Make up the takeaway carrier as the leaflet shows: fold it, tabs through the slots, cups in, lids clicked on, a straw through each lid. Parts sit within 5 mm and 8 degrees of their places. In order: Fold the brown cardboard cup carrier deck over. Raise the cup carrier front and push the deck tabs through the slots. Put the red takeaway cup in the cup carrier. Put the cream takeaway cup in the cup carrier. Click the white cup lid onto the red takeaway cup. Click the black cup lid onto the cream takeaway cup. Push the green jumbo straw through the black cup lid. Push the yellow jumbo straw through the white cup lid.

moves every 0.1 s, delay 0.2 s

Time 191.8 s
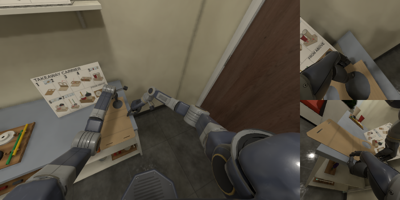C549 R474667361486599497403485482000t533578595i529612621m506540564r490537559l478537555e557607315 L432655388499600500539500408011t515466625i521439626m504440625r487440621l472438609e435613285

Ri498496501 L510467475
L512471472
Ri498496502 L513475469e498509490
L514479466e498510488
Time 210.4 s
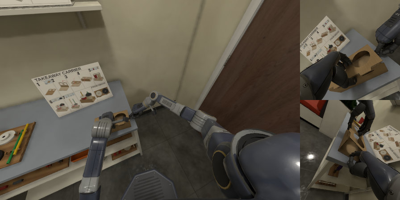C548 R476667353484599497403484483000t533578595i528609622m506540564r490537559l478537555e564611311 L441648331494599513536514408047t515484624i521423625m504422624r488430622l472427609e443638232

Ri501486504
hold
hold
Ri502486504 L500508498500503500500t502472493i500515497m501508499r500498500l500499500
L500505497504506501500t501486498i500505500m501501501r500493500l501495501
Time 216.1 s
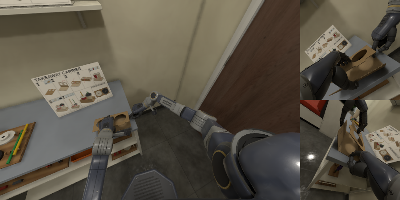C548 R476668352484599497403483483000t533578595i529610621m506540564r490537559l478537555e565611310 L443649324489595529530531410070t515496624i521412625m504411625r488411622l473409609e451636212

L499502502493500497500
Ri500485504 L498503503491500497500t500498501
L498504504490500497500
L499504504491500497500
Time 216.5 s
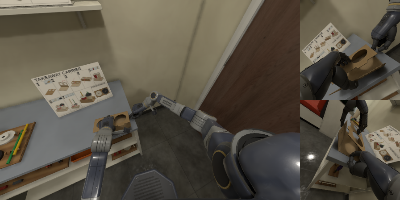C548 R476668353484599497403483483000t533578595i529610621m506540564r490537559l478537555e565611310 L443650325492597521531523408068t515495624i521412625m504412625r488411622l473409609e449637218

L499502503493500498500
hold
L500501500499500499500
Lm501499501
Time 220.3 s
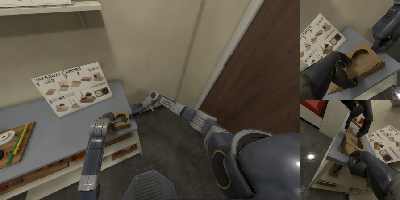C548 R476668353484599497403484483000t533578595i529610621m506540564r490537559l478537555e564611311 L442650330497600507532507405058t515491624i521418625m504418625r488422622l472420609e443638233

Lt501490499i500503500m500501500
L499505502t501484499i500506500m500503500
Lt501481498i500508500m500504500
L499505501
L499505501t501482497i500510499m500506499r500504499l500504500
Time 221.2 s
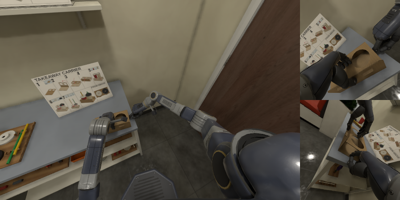C548 R476668353484599497403484483000t533578595i529610621m506540564r490537559l478537555e564611311 L441650331497600507532507405048t515485624i521422625m504421625r488426622l472423609e442638234

L500504500t501491499i500503500m500503500
L500504499t500501500i500499500m500501500
L500504498t500502500i500498500m500499500r500498500l500498500
R501509498 L500503497t500503500i500496500m500497500r500496500l500497500
R502505497501503495500 L501502497t500503500i500495500m500496500r500495500l500495500
R502500496501507495500 L501501497t500503500
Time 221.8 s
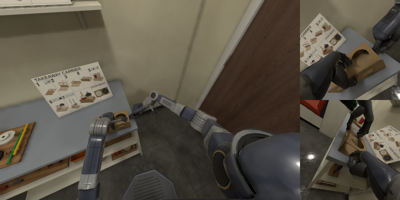C548 R476668353484599497403483483000t533578595i529610621m506540564r490537559l478537555e565611310 L441650330497600506532507405052t515487624i521421625m504419624r488424622l472422609e443638234

R503496497i500486503 L501498497i500496500m500497500
R505493499 L500495497
R507490501i499491502 L501491497r500497500l500498500
R509488501i499494501 L501487497i500500501m500501501r500495500l500495500
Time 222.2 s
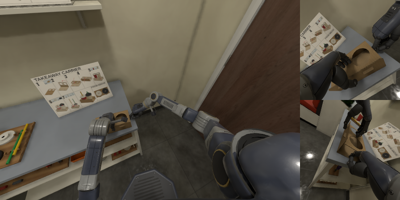C548 R478665351487599498402487489000t533578595i529599624m506540564r490537559l478537555e568611309 L442649329497600505532506405058t515490624i521417624m504416624r488421622l472418609e443638233

R511485501i500508498e511492502 L502479495
R512481501i500511498 L501473494
R512474501i500511497 L495473496
R511469500i500507498 L485475498500499500500
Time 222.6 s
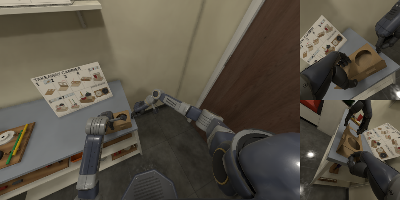C548 R482659352488599499401488489000t533578595i529602623m506540564r490537559l478537555e572608309 L442641327497600505532506405058t515490624i521416625m504417625r488416622l472413609e441638237

R510470499500501500500 L470480498499497499500
R513473499500503500500e514489501 L456484497499496499500
R524475499500505499500i500501500 L449489496499497500500
R536475498500507498500 L447493496499497500500
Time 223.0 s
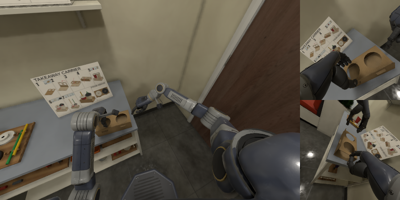C548 R487646352488599499401488491000t533578595i529609622m506540564r490537559l478537555e578604310 L430632326498600504535505407058t515490624i521417625m504417625r488416622l472413609e438636244

R544479498499508498500 L447495496500496500500
R548482498499509499500 L447496497500496500500
R548484499499509499500e529495478 L447496497499496500500
R548485499499509498500e528493478 L447495496499495500500
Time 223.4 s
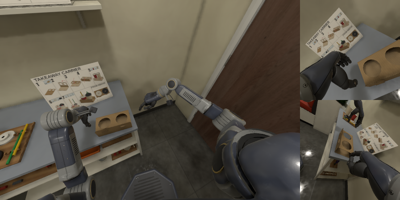C548 R506637352490599500401490503000t533578595i529610622m506540564r490537559l478537555e591603302 L407630325498600503540504408058t515490624i521417625m504417625r488416622l472413609e432635248

R548485499499509497500e525493478 L446495496500495500500e477491510
R548485498499509498500e522494477 L446496497500496500500e475490509
R548484498499509498500e520493478 L447495496499496500500
R548485498499509498500e518493478 L447495496499496500500
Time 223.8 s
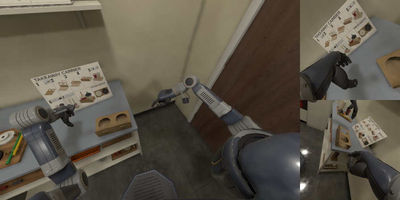C548 R527630351492600501402492517000t533578595i529610622m506540564r490537559l478537555e602600291 L384628325499600502546502411058t515490624i521417625m504417625r488416622l472413609e423631252

R548485499500509498500e517492478 L447495497500496500500
R548485499500509498500e515491480 L447496497500496500500
R548485498499509498500e513491481 L448496496500496500500
R548485499499509498500e512490483 L450495496500496500500
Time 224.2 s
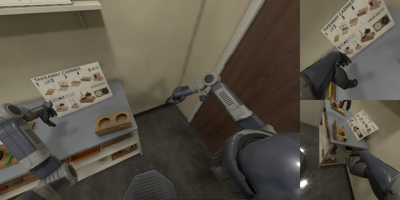C548 R548624351495600501405495530000t533578595i529610622m506540564r490537559l478537555e610597281 L361626324500600500551500414058t515490624i521417625m504417625r488416622l472413609e412624257

R548485499499509498500e511489484 L459496497500497500500
R548484499500509498500e510489485 L472497498500498501500
R548485498500509498500e509489486 L486498499
R547486498499509498500e508488489 L496499498500499501500
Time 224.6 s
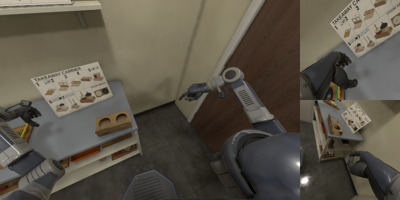C548 R569617351497600501410497543000t533578595i529610622m506540564r490537559l478537555e615593273 L343625323500600500554500416058t515490624i521417625m504417625r488416622l472413609e403617259

R538488499499507498500e506489493
R526491499500505499500e504492496
R513496499
hold
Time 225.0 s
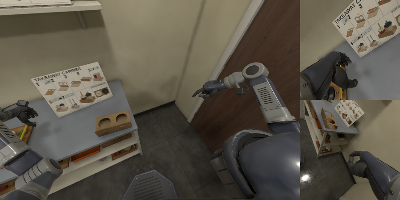C548 R585613350499600500415499553000t533578595i529610622m506540564r490537559l478537555e617589268 L342624323500600500555500417058t515490624i521417625m504417625r488416622l472413609e402617259

hold
hold
R500499499 L500499499
R500494499e500494502 L500494499e499494501
R500486499e500486501 L500486499e499486501
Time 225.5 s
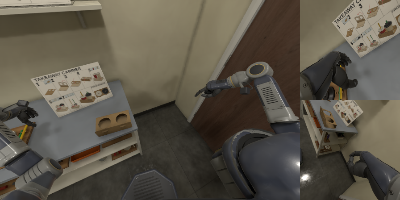C548 R587612350500600500415499553000t533578595i529610622m506540564r490537559l478537555e618589268 L342624323500600500555500417058t515490624i521417625m504417625r488416622l472413609e403617259

R500479499e500479502 L500479499e499479501
R500475498e500477502 L500475499e499476502
R500474498e500476502 L500474499e498476502
R499476499e500478502 L500477499e499478501
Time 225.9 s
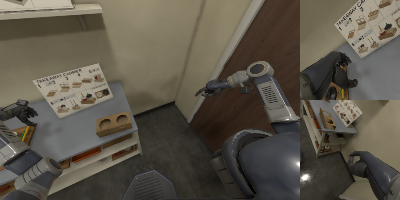C548 R587611350500600500415500553000t533578595i529610622m506540564r490537559l478537555e618587268 L342624323500600500555500417058t515490624i521417625m504417625r488416622l472413609e402615260

R499483499e499481501 L500483499e501481500
R500491499e499488500 L500491499e502487499
hold
hold
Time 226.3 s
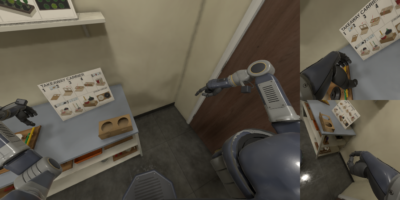C548 R586611350500600500415500553000t533578595i529610622m506540564r490537559l478537555e618588268 L342624323500600500555500417058t515490624i521417625m504417625r488416622l472413609e403616259

hold
hold
hold
B500505502
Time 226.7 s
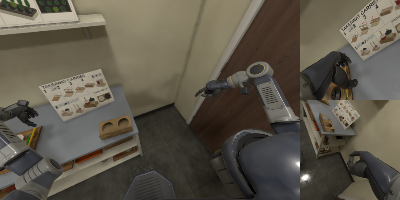C548 R587612350500600500415500553000t533578595i529610622m506540564r490537559l478537555e618589268 L342624323500600500555500417058t515490624i521417625m504417625r488416622l472413609e403616259

B501514505
B502526509
R494498498500500499500 B502537513
B502547517
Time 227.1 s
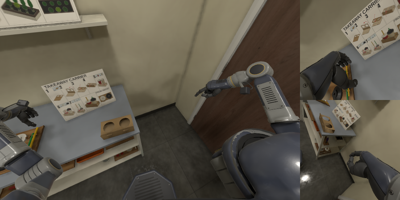C548 R586613350499600500415499553000t533578595i529610622m506540564r490537559l478537555e615589268 L341623323499600500555500416058t515490624i521417625m504417625r488416622l472413609e400616259

B502555520
R499498498 B502560521
B502563522
B503564523
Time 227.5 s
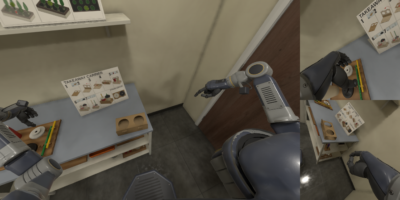C549 R586612350500600500415500553000t533578595i529610622m506540564r490537559l478537555e618589268 L341624323500600500555500417058t515490624i521417625m504417625r488416622l472413609e402616259

B503563523
L500500499 B502559522
B502553519
B502546516
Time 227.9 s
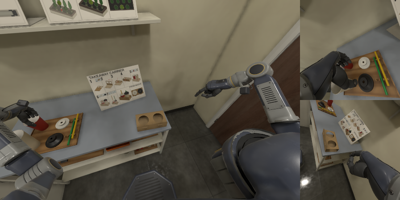C549 R587612350500600500415500553000t533578595i529610622m506540564r490537559l478537555e619589268 L342625323500600500555500417058t515490624i521417625m504417625r488416622l472413609e403616259

B502536513
B501525510
B501513505
hold
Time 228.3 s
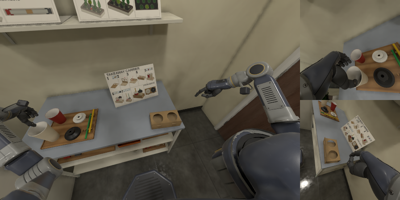C548 R587612350501600500415500553000t533578595i529610622m506540564r490537559l478537555e620589268 L342625323500600500555500417058t515490624i521417625m504417625r488416622l472413609e405617260

hold
hold
hold
hold
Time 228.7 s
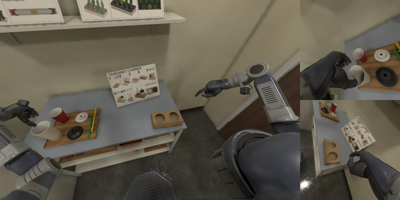C548 R586612350500600500415500553000t533578595i529610622m506540564r490537559l478537555e617589268 L342624323499600500555500416058t515490624i521417625m504417625r488416622l472413609e402617259

R500498495500501500500 L495504511500498500500
R504498493 L493508525500496500500
R505499495500501500500 L491511538500495500500
L488512546500493500500
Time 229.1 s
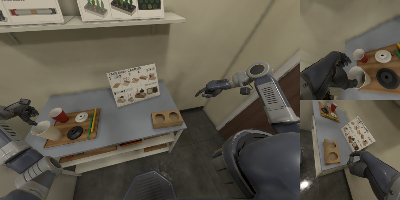C548 R587612349500600500416500554000t533578595i529610622m506540564r490537559l478537555e618589267 L340626328500600500557500418058t515490624i521417625m504417625r488416622l472413609e403615262

L487514549501492500500
L487514548501493500500
L489511538501494501500
L492506526501496501500
